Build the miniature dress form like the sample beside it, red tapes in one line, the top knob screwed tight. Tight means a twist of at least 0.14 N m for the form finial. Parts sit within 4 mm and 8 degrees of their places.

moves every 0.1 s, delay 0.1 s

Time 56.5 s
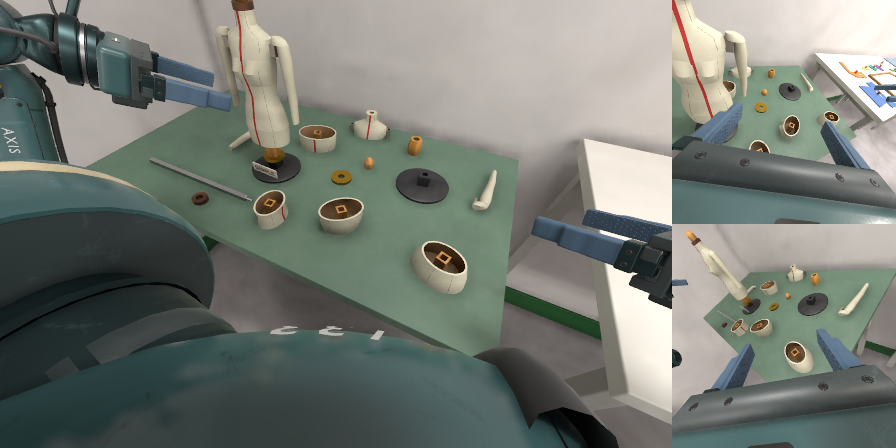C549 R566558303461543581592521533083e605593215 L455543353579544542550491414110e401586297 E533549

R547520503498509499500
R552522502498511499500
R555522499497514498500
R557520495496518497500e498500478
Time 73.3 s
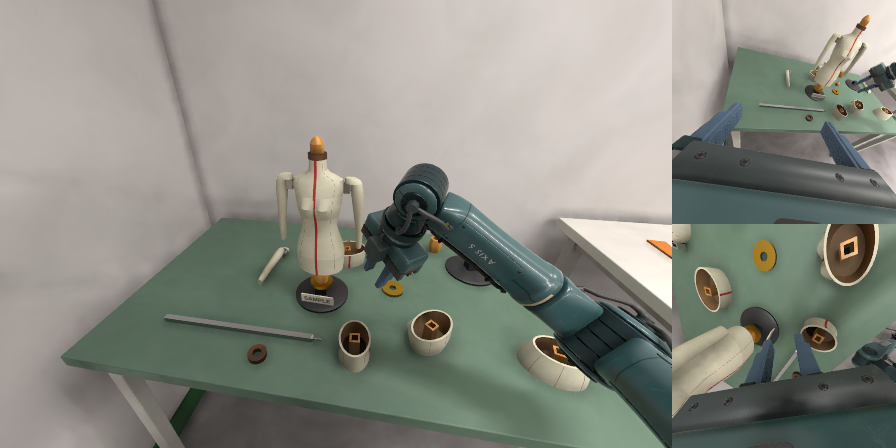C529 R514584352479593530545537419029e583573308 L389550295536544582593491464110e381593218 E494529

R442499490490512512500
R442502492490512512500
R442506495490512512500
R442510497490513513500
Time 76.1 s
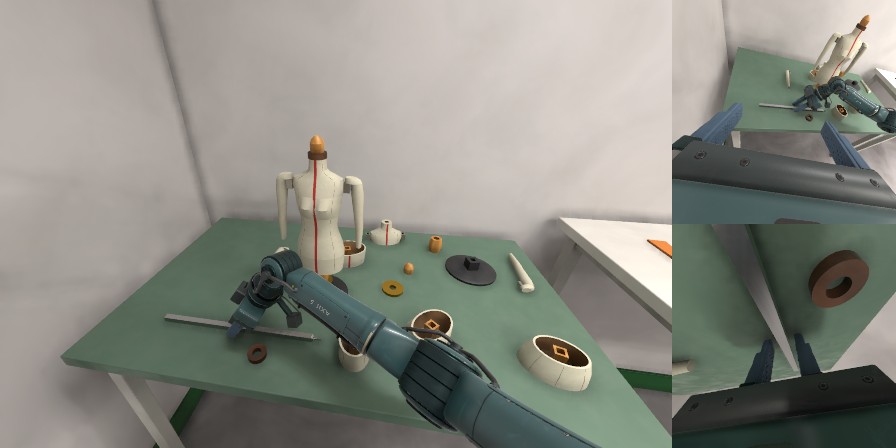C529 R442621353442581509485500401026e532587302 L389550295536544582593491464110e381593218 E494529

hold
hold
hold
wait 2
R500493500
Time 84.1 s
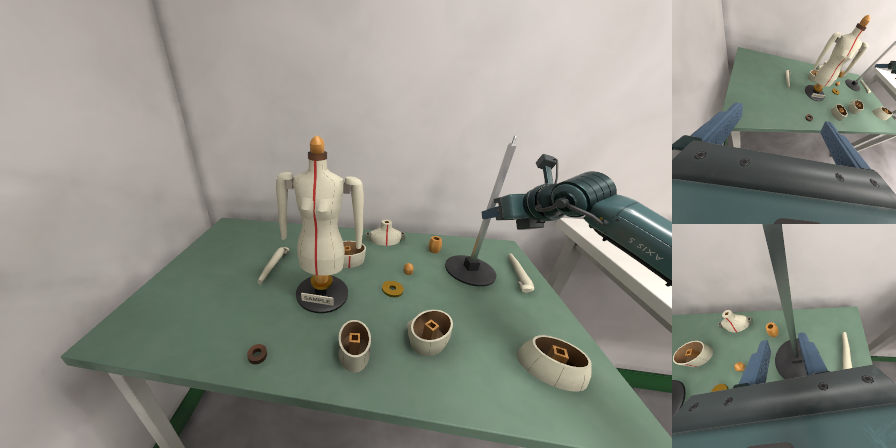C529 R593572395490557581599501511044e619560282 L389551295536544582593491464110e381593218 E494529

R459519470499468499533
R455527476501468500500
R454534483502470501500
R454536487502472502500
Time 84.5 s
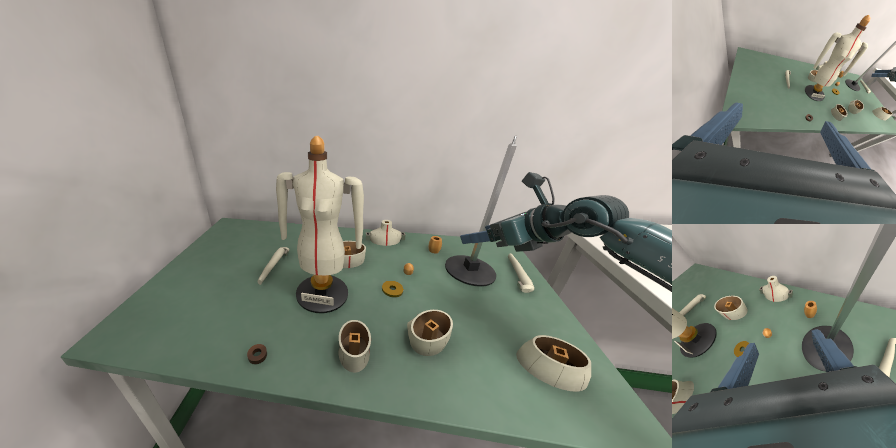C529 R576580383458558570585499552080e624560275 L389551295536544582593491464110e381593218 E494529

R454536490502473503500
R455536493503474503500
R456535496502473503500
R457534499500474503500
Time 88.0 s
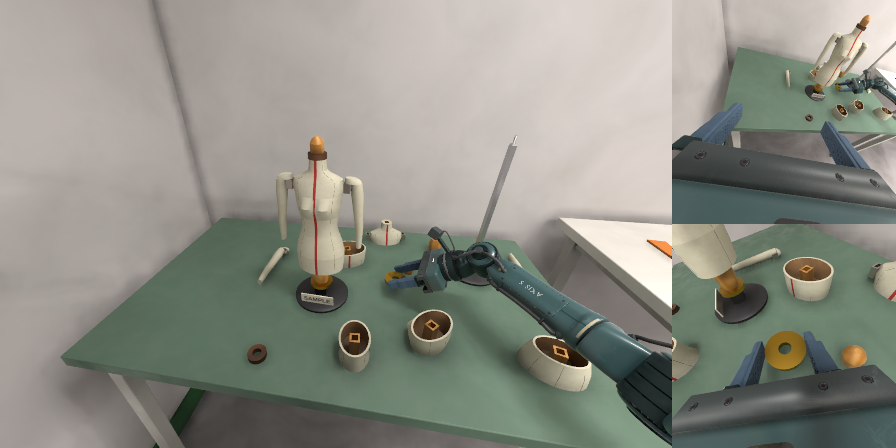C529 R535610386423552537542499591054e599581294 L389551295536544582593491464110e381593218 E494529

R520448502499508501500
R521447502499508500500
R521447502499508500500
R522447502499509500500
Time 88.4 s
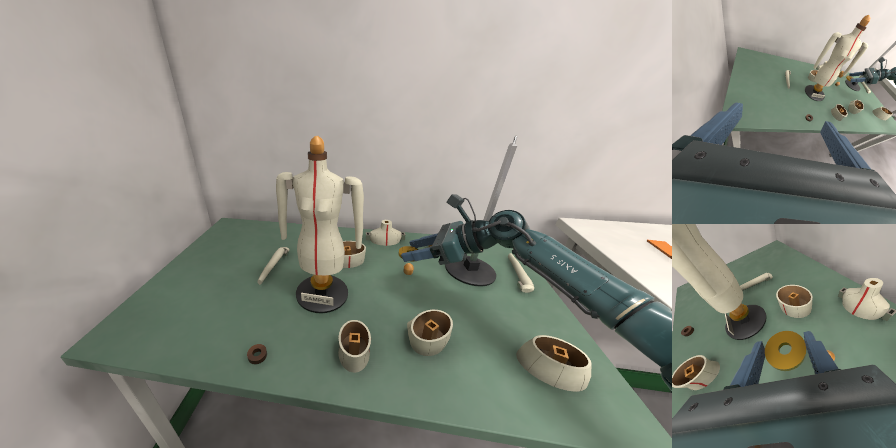C529 R543589387427552543551501586054e607572293 L389551295536544582593491464110e381593218 E494529

R523447502499509500500
R523447503500510500500
R523448503500510500500
R524448503500510500500
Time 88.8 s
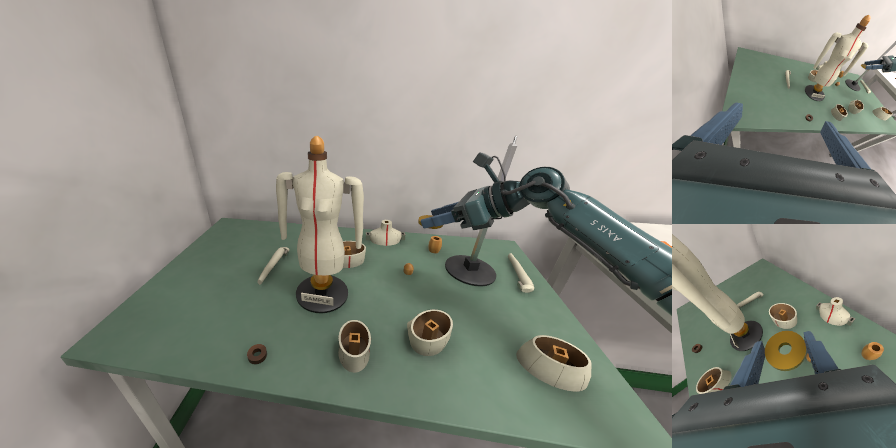C529 R551570388432553551560502580054e612562291 L389551295536544582593491464110e381593218 E494529

R525448504500510500500
R526448504500511500500
R527449504500512500500
R528449505501513500500
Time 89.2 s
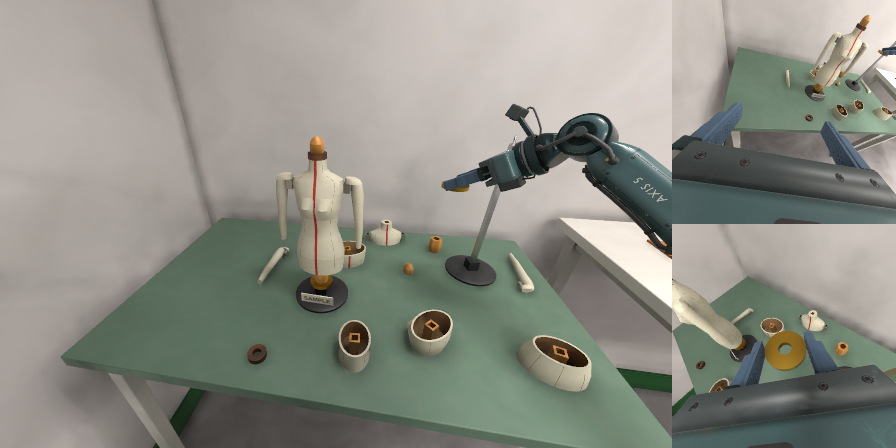C529 R562546389441553561573502568054e613553292 L389551295536544582593491464110e381593218 E494529

R529451506501514499500
R532451508501516499500
R535455511502518499500
R538461514502520498500
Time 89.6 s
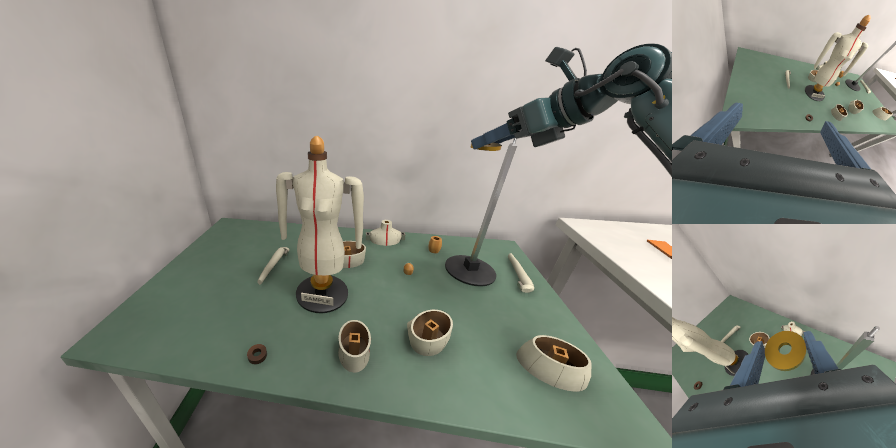C529 R575525391455553572585501552054e612543294 L389551295536544582593491464110e381593218 E494529

R538476519502522498500
R535490523502523499500
R528506526501519500500
R518516525500514501500
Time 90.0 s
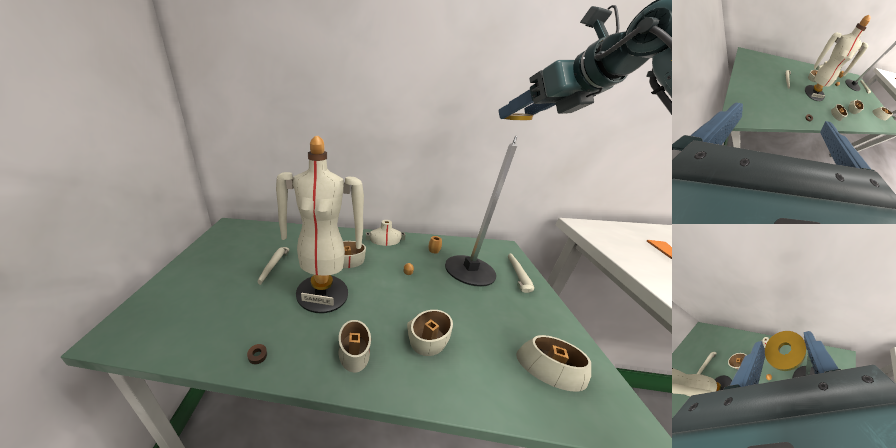C529 R590514399480552583597499524054e608536297 L389551295536544582593491464110e381593218 E494529

R509518519500508501500
R502515513
R500508506
R499503502
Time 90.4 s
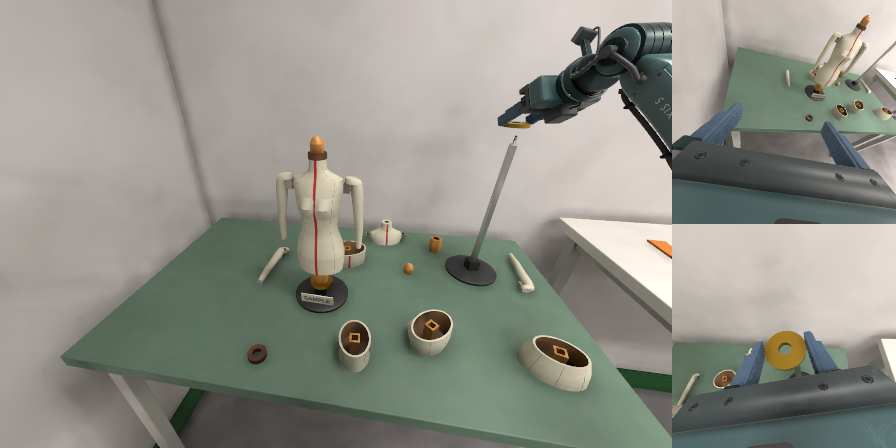C529 R595521407490552585599500511054e605536300 L389551295536544582593491464110e381593218 E494529

hold
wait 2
R501500499
R501501498
R502502498
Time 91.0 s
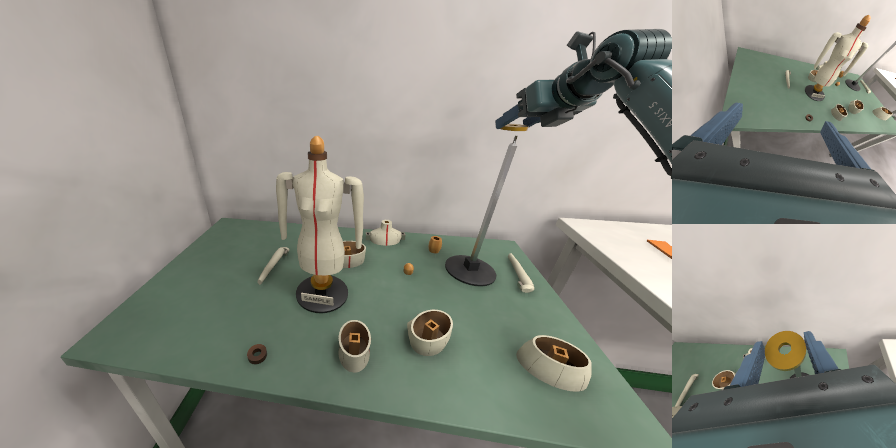C529 R595521408490552585599500511054e605537300 L389551295536544582593491464110e381593218 E494529

R503503497
R503503497501500499500
R503503496
R502504497
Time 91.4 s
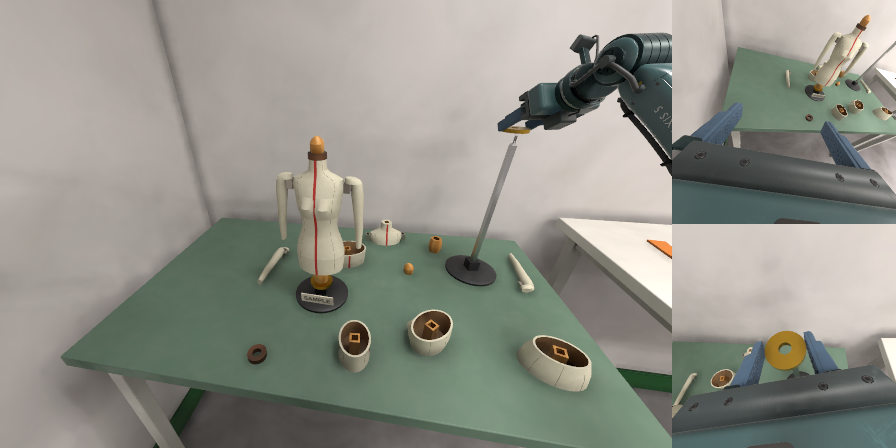C529 R596523406491552585599500511054e607538299 L389551295536544582593491464110e381593218 E494529

R502504498
R501505499
R500506500
R500506500
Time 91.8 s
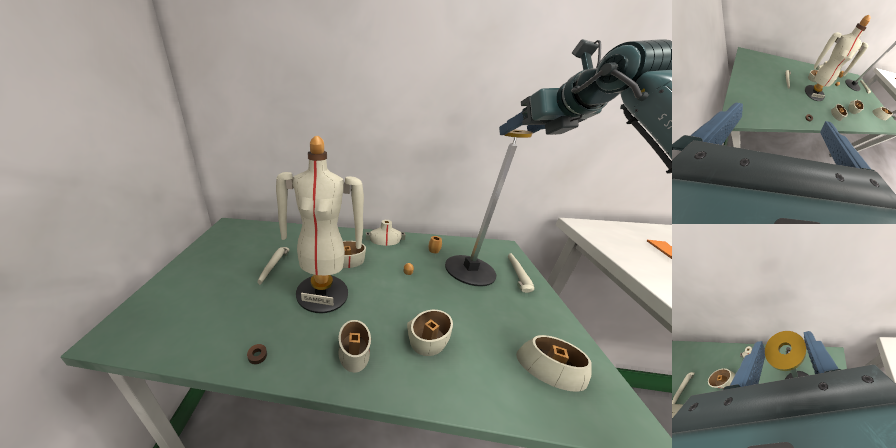C529 R597525406491551585599499511054e608539297 L389551295536544582593491464110e381593218 E494529

R500505500
R500505499
R500506499
R500506500
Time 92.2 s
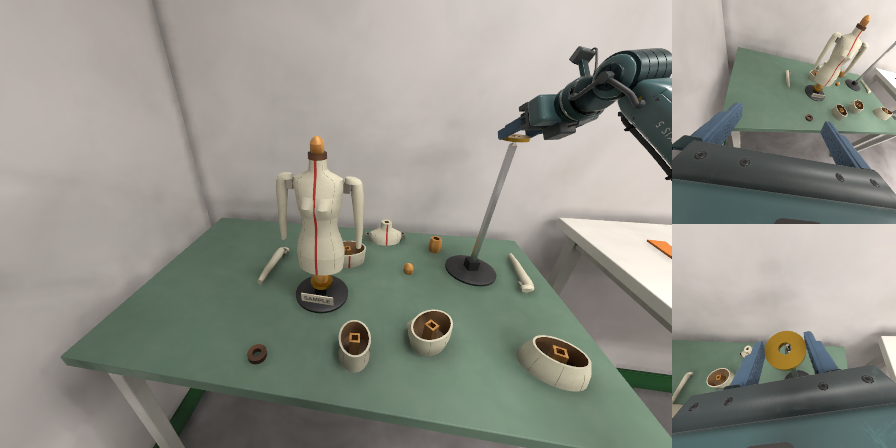C529 R597527406491551585599499511054e609541297 L389551295536544582593491464110e381593218 E494529

R500505500
R500504500
R500504500
R500506500
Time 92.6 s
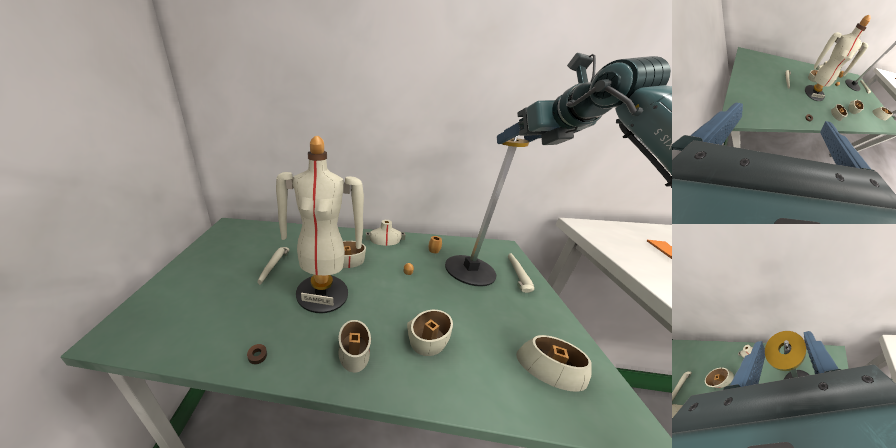C529 R597529406491551586599499511054e610542296 L389551295536544582593491464110e381593218 E494529

R500506500
hold
R500499500
hold
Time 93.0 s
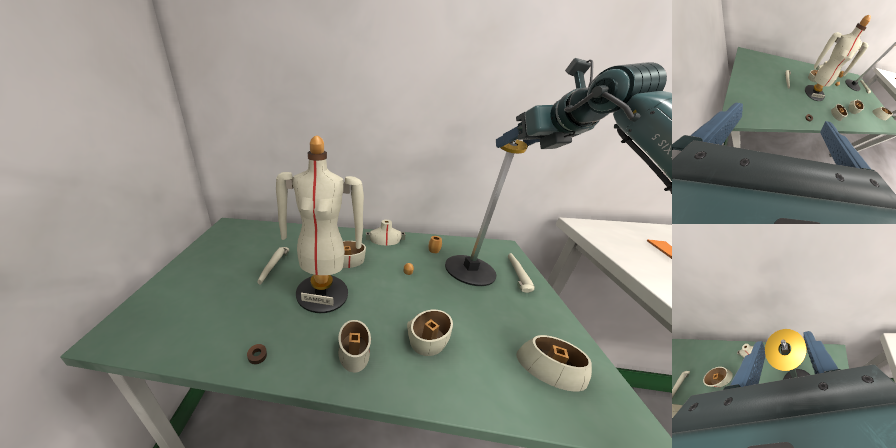C529 R597531406491551585599499511054e610543296 L389551295536544582593491464110e381593218 E494529

hold
R499505500
R499514499
R499528499
R500541500
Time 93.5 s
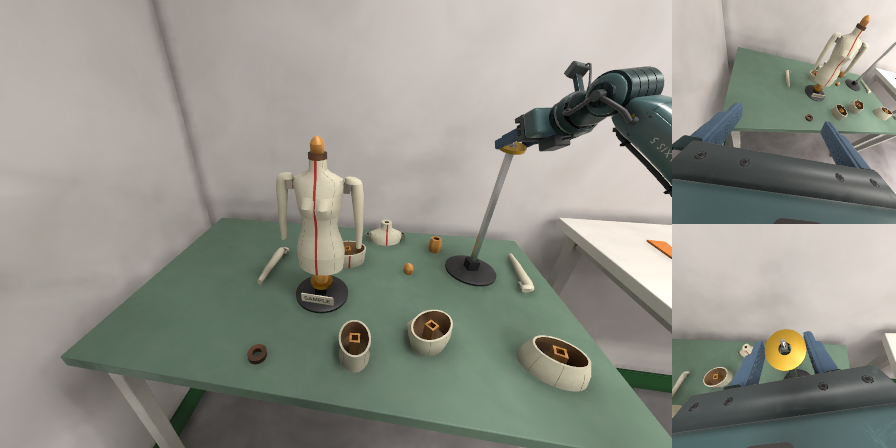C529 R597533406491551586599499511054e611544295 L389551295536544582593491464110e381593218 E494529

R498547500
R498549499
R497551499e509514487
R498550499
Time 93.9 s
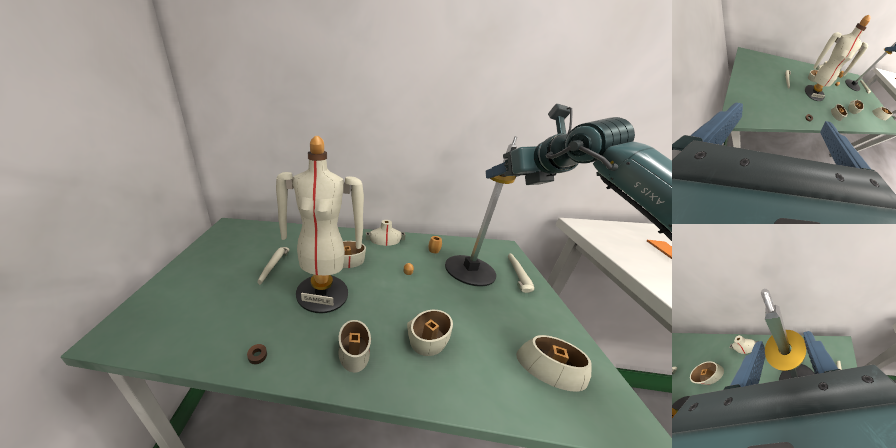C529 R596549406491551585599499511054e615552291 L389551295536544582593491464110e381593218 E494529

R498550499
R498551499
R498551499500499500500
R497551498
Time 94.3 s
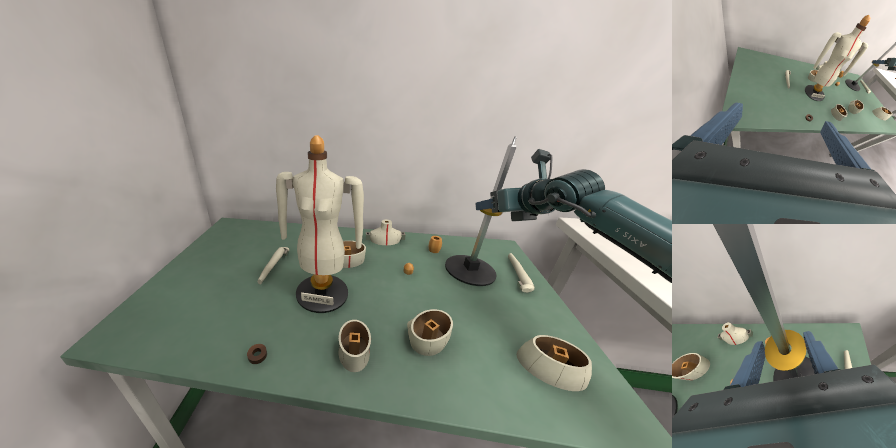C529 R595573406491551585599499511054e617558287 L389550295536544582593491464110e381593218 E494529

R498551498
R498552498
R497551497
R496547496
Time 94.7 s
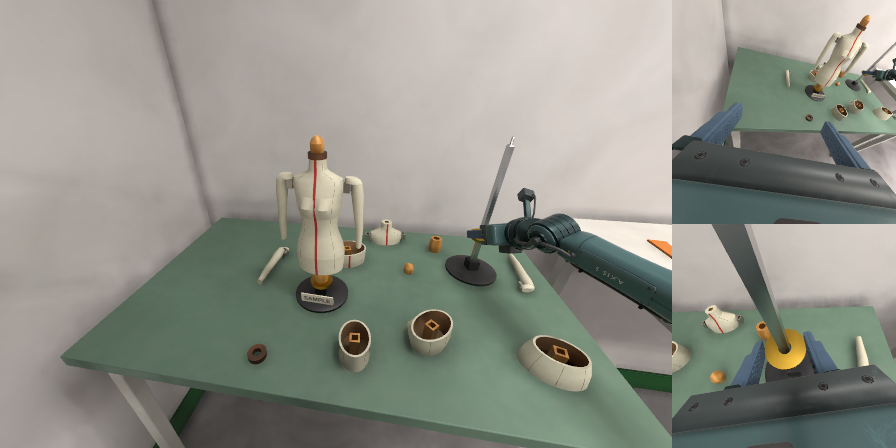C529 R595593406490550586599499511053e616564285 L389550295536544582593491464110e381593218 E494529

R496536496
R497524496498499501500
R497511496
hold
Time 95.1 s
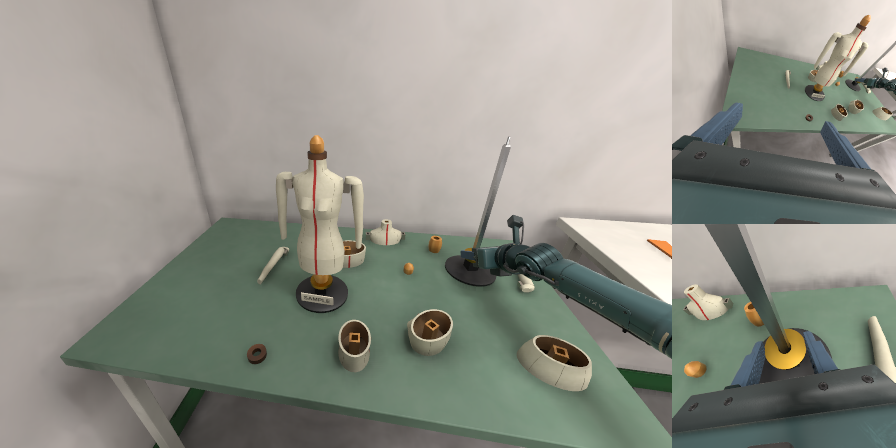C529 R594608406490550586599500511053e614570286 L389550295536545582593491464110e381593218 E494529

hold
R498507498491500499500
R499510498484500499500
R499507498486499500500
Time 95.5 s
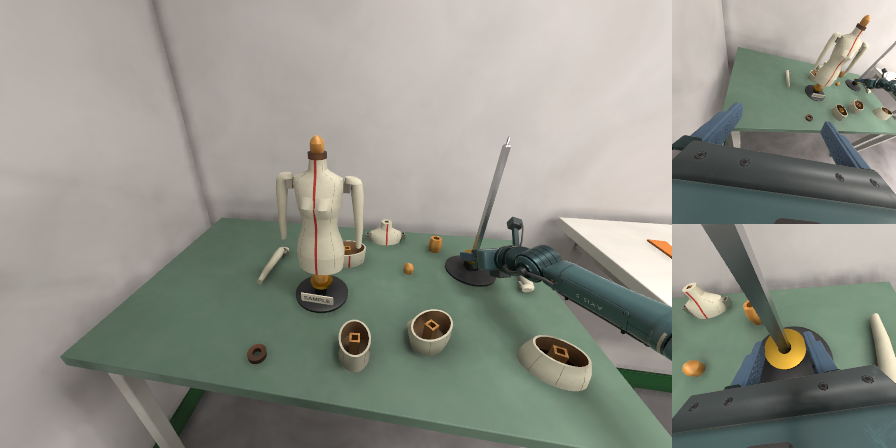C529 R594609406491553584599500511053e613570287 L389550295536544582593491464110e381593218 E494529

R498505498493499500525
R498504498
hold
hold
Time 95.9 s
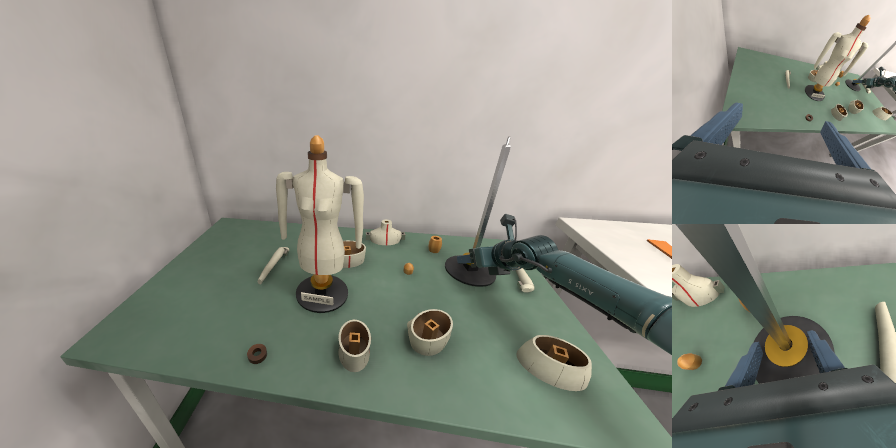C529 R594612406490563577599501512068e611568290 L389550295536544582593491464110e381593218 E494529

hold
hold
R501499500
R501496495
R501491490
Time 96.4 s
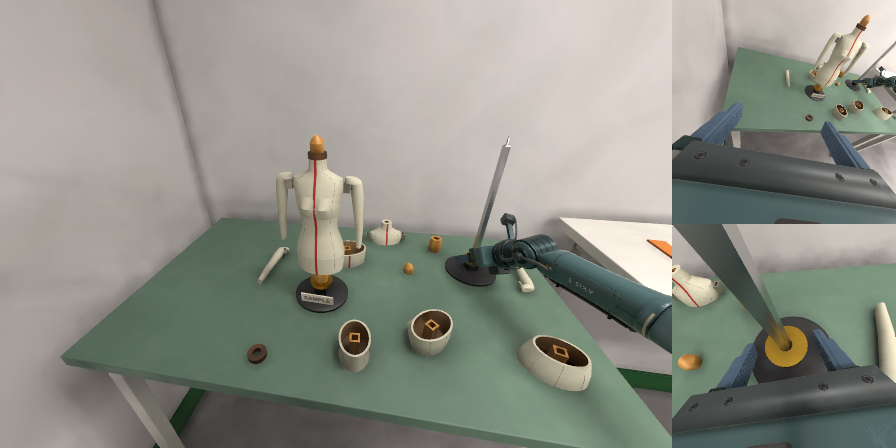C529 R594611406490563577599501512078e611568290 L389550295536544582593491464110e381593218 E494529

R502484481
R502479475
R499478470e522483475
R492480467500500501487
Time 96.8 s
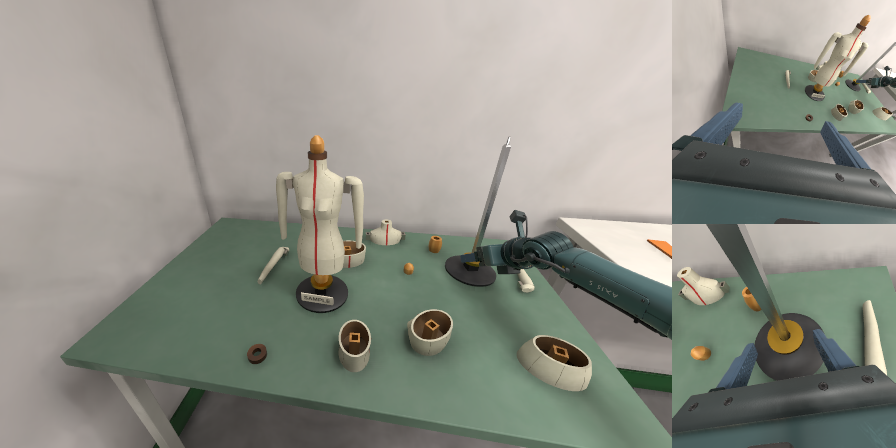C529 R595605399491563577599501512078e617565283 L389550295536544582593491464110e381593218 E494529

R482483463
R474485460499500500500
R467486460
R464485463
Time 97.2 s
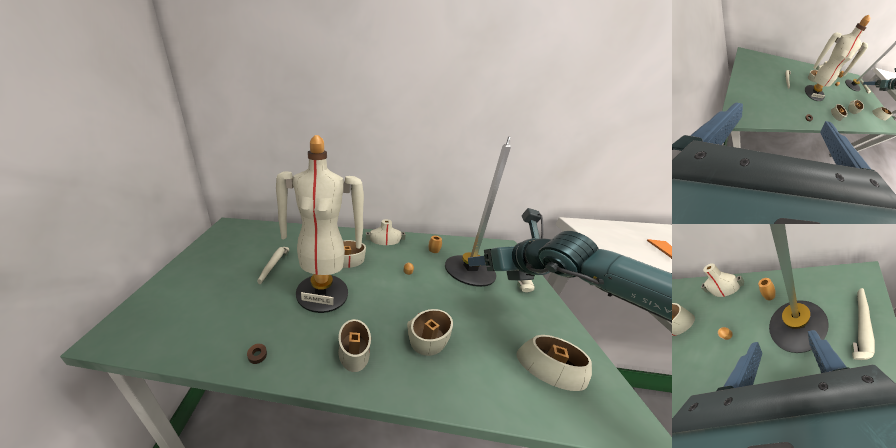C529 R588598383490563577599501512065e625559273 L389550295536544582593491464110e381593218 E494529

R461486465
R460486467
R458486467
R457487468
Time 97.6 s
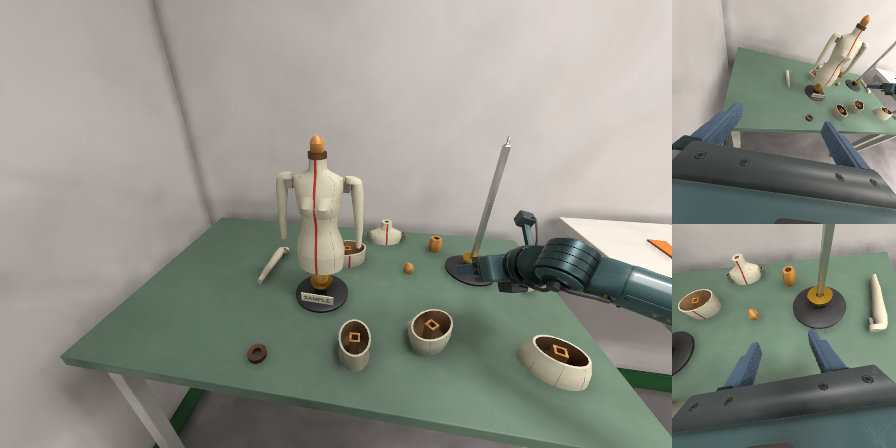C529 R575592370491564577599501512065e627556269 L389550295536544582593491464110e381593218 E494529

R456489469
R457490470e491506518
R459492470
R463494473
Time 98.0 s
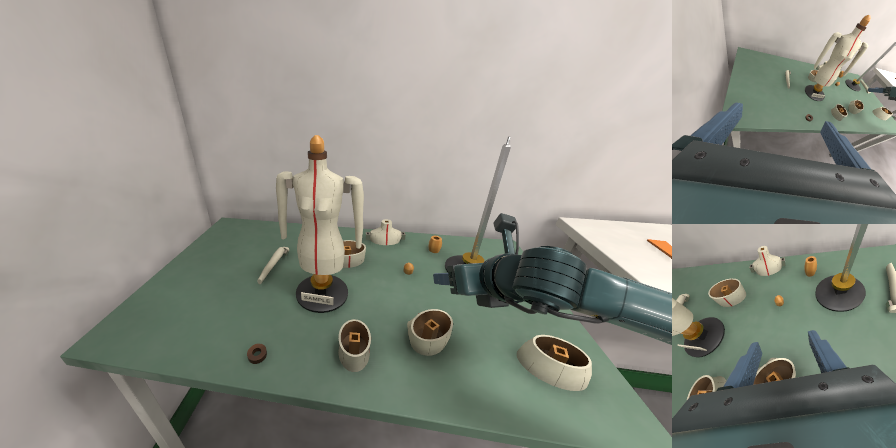C529 R555587354491564577599501512065e625559274 L389550295536544582593491464110e381593218 E494529

R472497480
R483499488
R492500494
hold
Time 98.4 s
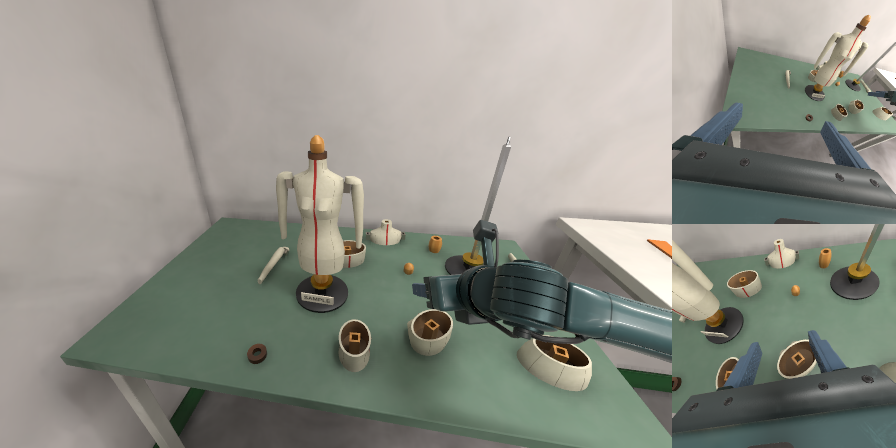C529 R544585346491564576599501512065e620562281 L389550295536544582593491464110e381593218 E494529

hold
hold
R500500500 B503499498
B511495493
B523490485
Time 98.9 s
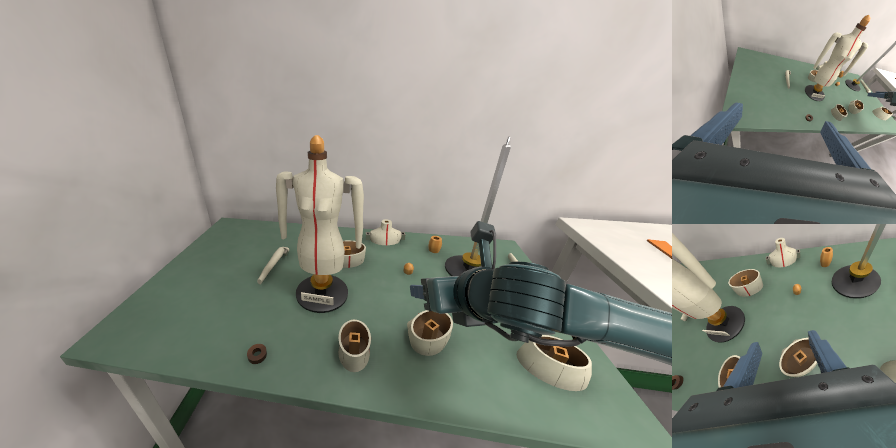C529 R543585345491564576599501512065e619563282 L389550295536544582593491464110e381593218 E494529

B536484476
B546480470
B554476465
B558473462
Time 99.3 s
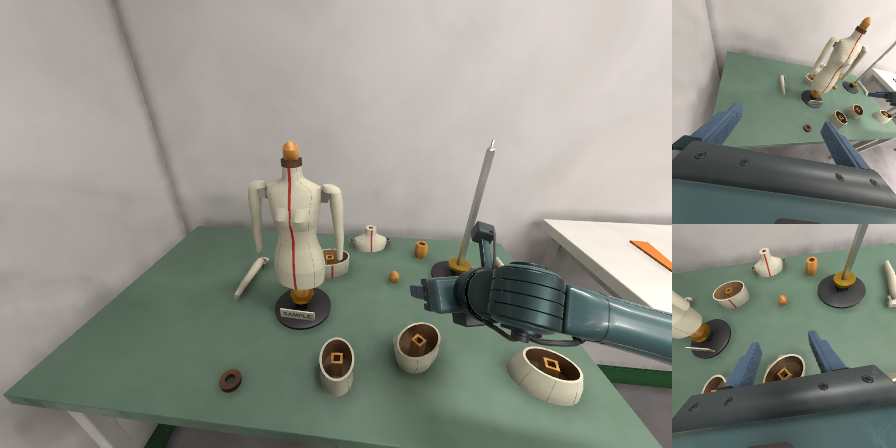C529 R543585345491564576599501512065e619563282 L389550295536544582593491464110e381593218 E494529

B560472460
B558473460
B554475463
B548478468
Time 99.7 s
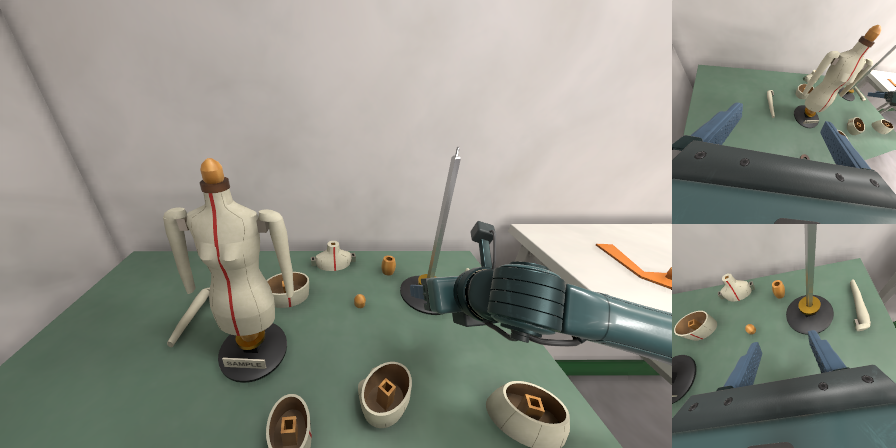C529 R543585345491564576599501512065e619563281 L389550295536545582593491464110e381593218 E494529

B539482474
B529487481
B516493489
hold
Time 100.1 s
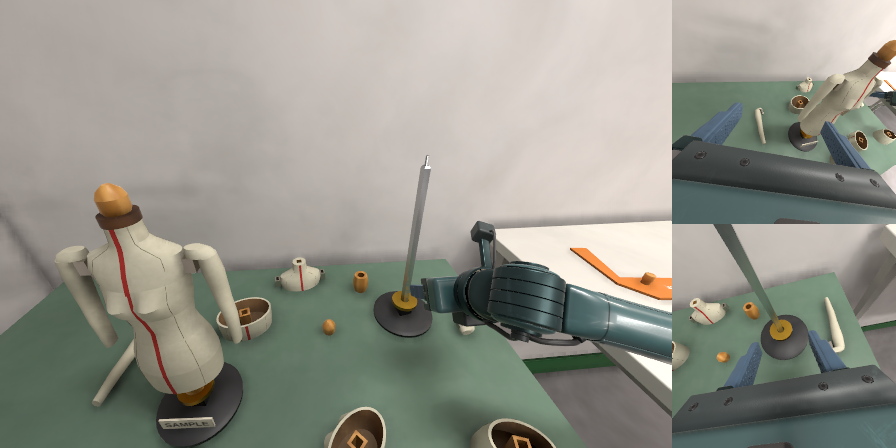C529 R543586345490564576599501512065e619563281 L389550295536545582593491464110e381592217 E494529

hold
hold
hold
hold
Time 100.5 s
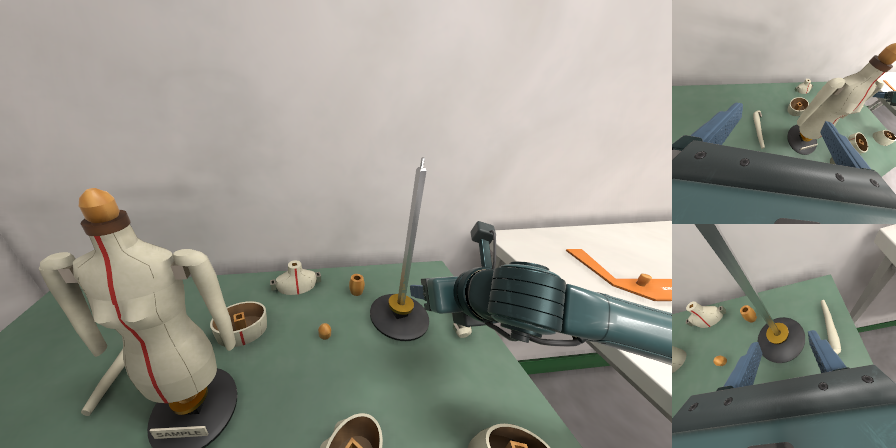C529 R543585345491564576599501512065e619563282 L389550295536544582593491464110e381593218 E494529

hold
R494504500499502500500
R487510501498504501500
R475519501496507502500
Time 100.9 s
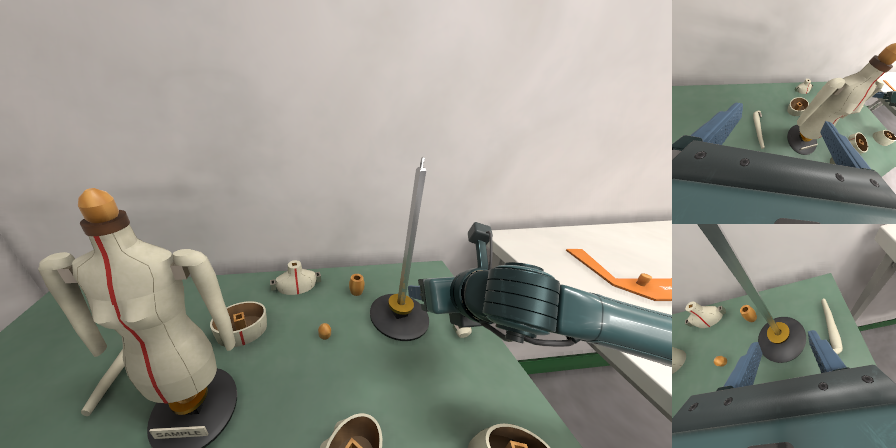C529 R542586345491564576599501511065e618564283 L389550295536544582593491464110e381593218 E494529

R465526502494511502500
R456528502493515502500e442523545
R452523502493519501500e434508548
R451512507496522499500e426491548
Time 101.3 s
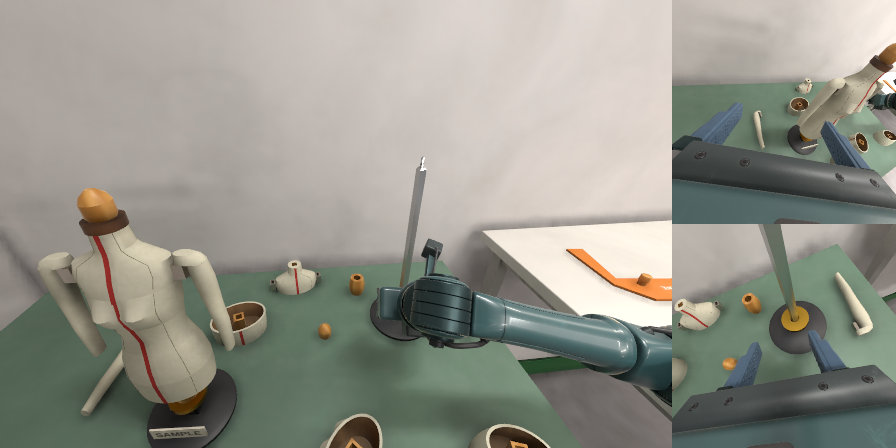C529 R527597346502571570600504492065e602573297 L389550295535545582593491464110e381592218 E494529

R452503514500525497500e421479543
R460495527504526495500e424469534
R470490538507524494500e432465523
R481492547510520494500e444464514
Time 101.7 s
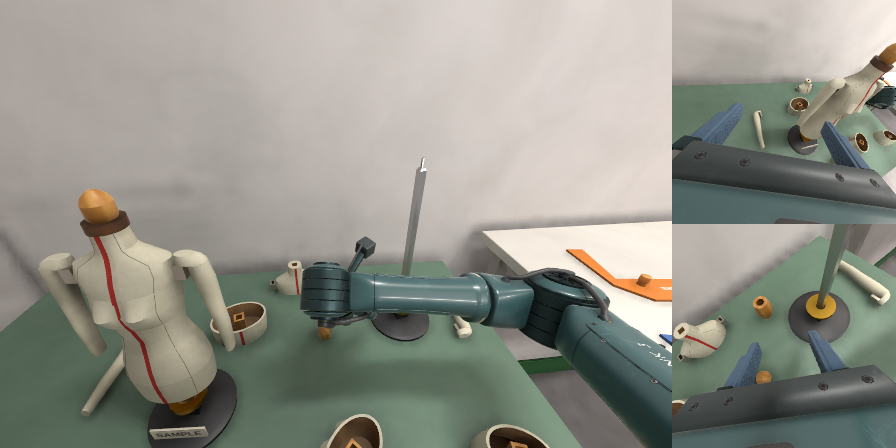C529 R509598354531569565591500458065e570566314 L389550295535544582593491464110e381593218 E494529

R489498551510516494500e453467507
R499510546508511495500e466478502
R506519536505506498500e479489500
R508522523502502500500e489495500
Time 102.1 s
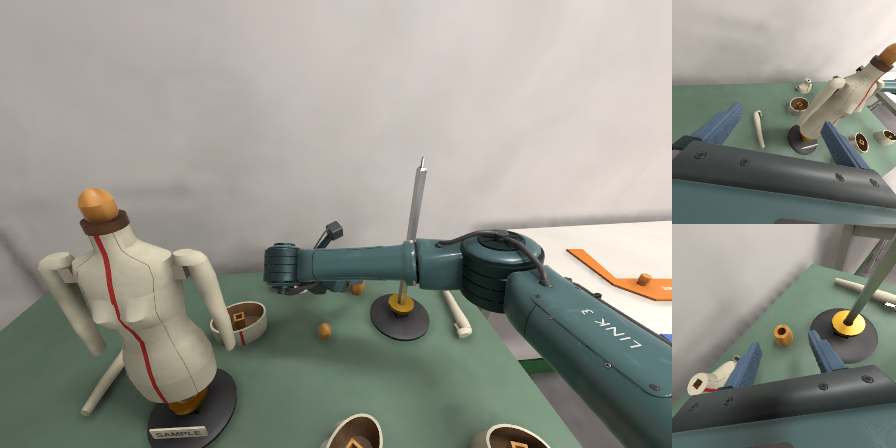C529 R505599373550558564579499439065e549553317 L389550295536544582593491464110e381593218 E494529

R507518513e497496500
R503511505e500499500
hold
R501502500500500500500
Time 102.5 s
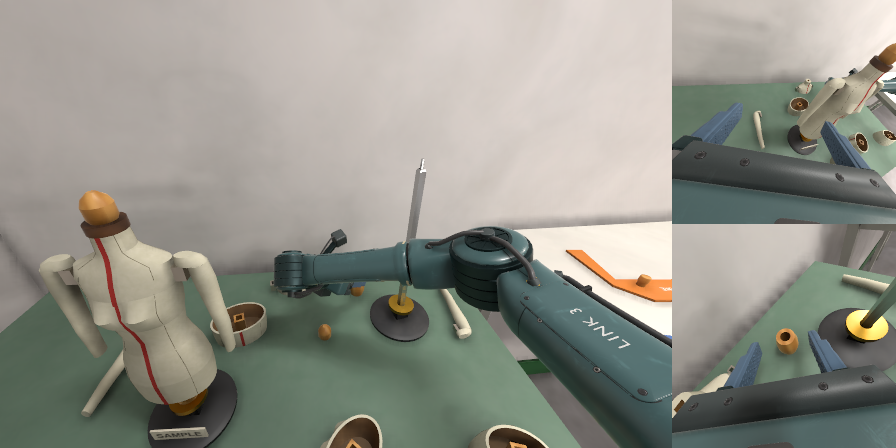C529 R507605378551557564578500438065e546552317 L389551295536544582593491464110e381593218 E494529

hold
R500501500
R502505502
R504511505
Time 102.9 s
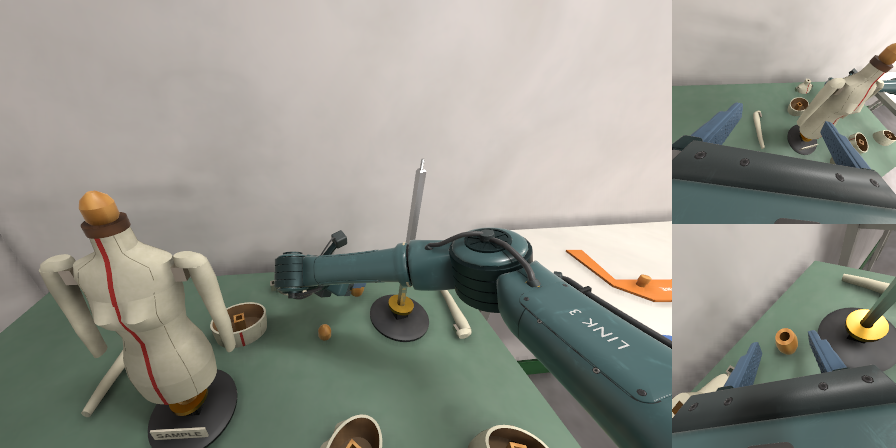C529 R507606378551557564578500438065e546552317 L389551295536544582593491464110e382593218 E494529

R507517508499500500500
R508521510499500501500
R509523510
R509522510
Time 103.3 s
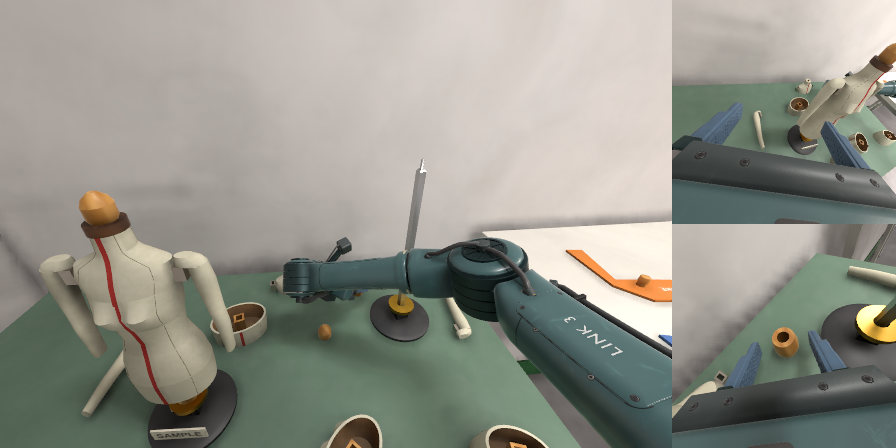C529 R510613381551558564578500438065e547556317 L389551295536544582593491464110e382593218 E494529

R507519509
R506514507
hold
R501502501
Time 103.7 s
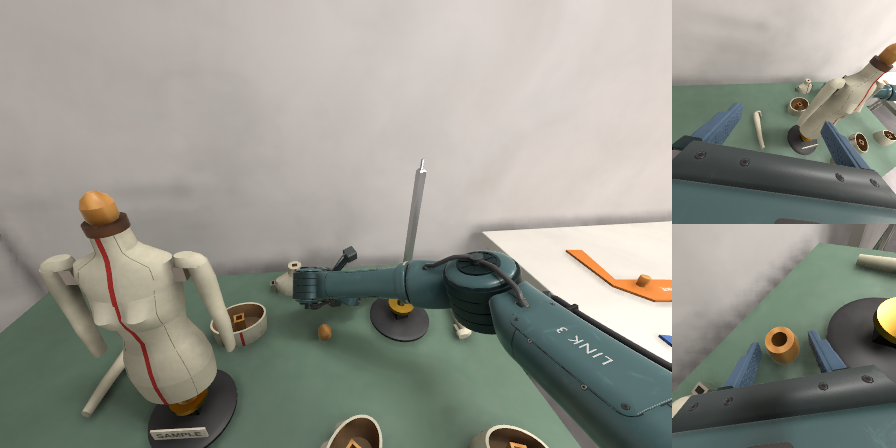C529 R513620385551558564578500438065e546560316 L389551295536544582593491464110e382593218 E494529

hold
R500500500499500500462
hold
hold
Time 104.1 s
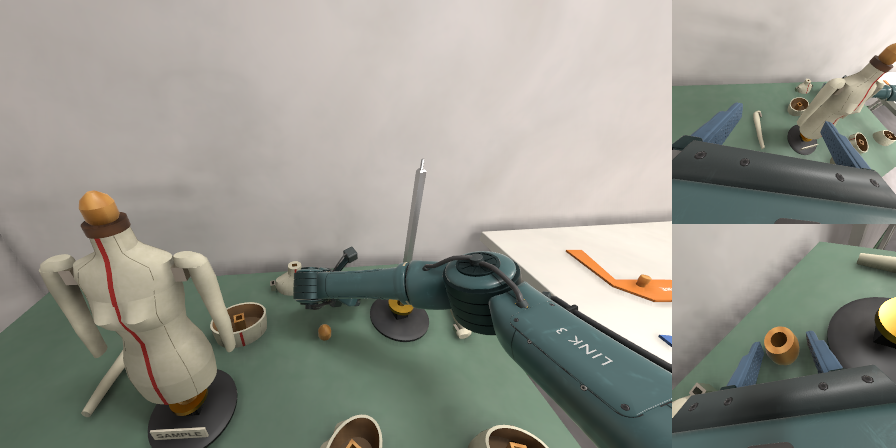C529 R513620385551559563578500438056e546561316 L389551295536544582593491464110e382593218 E494529

hold
hold
hold
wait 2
R500493500
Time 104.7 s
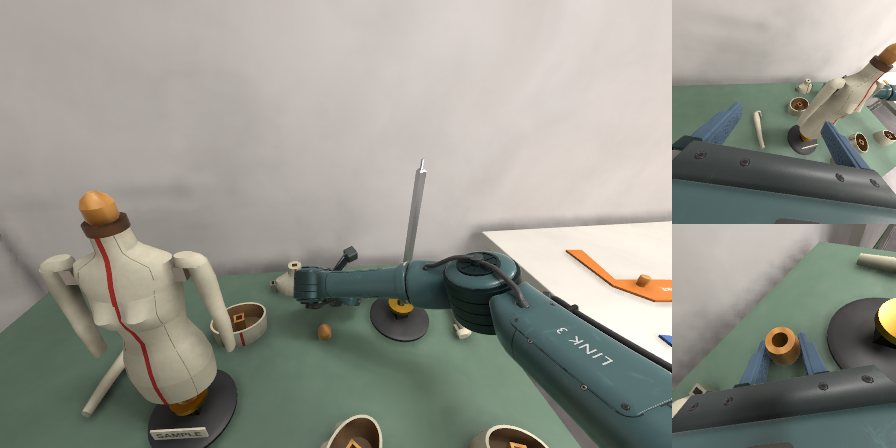C529 R513620385550559563578500438039e546561316 L389551295536544582593491464110e382593218 E494529

R500484500
R499473500499499500500
R498465498498497500500
R497455497496495500500
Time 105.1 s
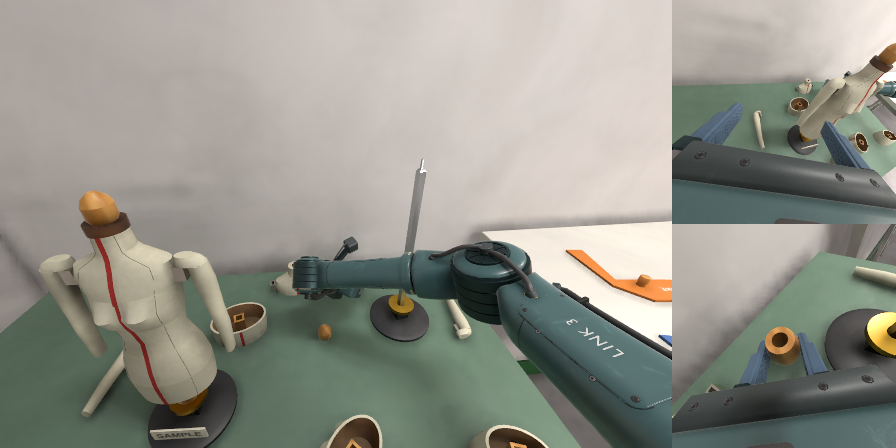C529 R513612385550559563579499439039e548557317 L389551295536544582593491464110e382593218 E494529

R495448495494492499500
R494444494493491499500
R494444494493490499500
R495444494493490499500
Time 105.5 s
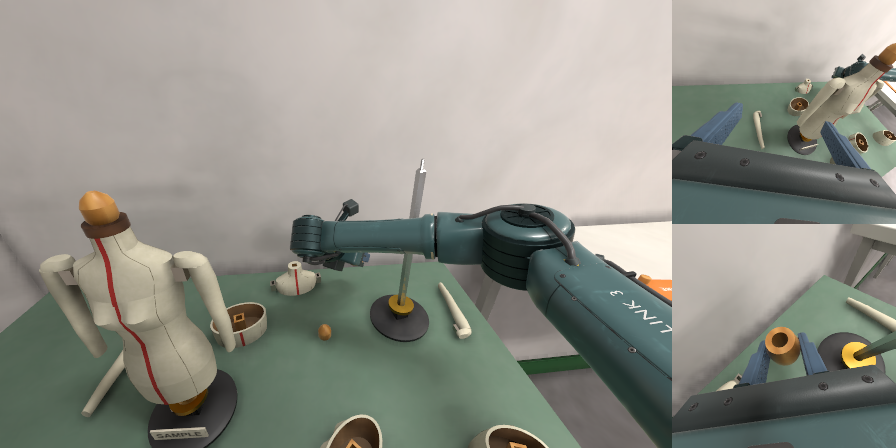C529 R511591382543564564586494449039e554544318 L389551295536544582593491464110e382593218 E494529

R495445493493489500500e511466496
R495445493492488500500
R496444493492486501500
R497444492492485502500
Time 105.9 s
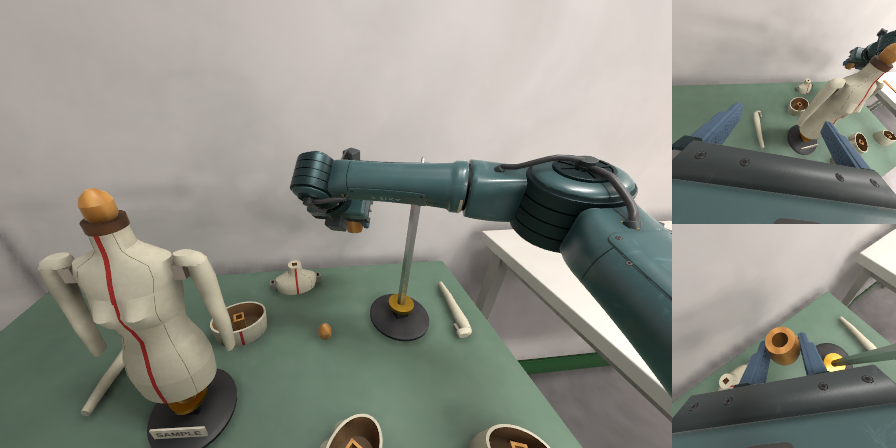C529 R509567379532571563593489465039e560530317 L389550295536544582593491464110e381593218 E494529

R499445491491484503500
R500445491491482504500
R501445490491480505500
R504446489491476506500
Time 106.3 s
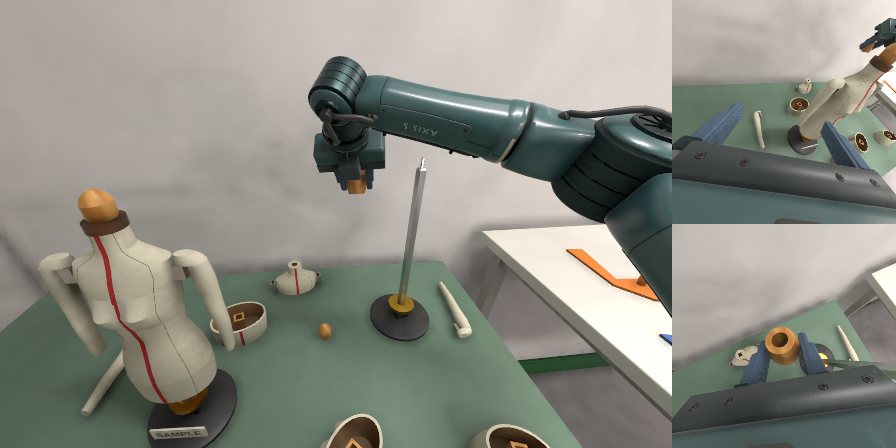C529 R508543375513579560599491491039e566520313 L389550295536544582593491464110e381593218 E494529

R506447489490473507500
R510451488491470509500
R513456487493467511500
R518464487496465512500
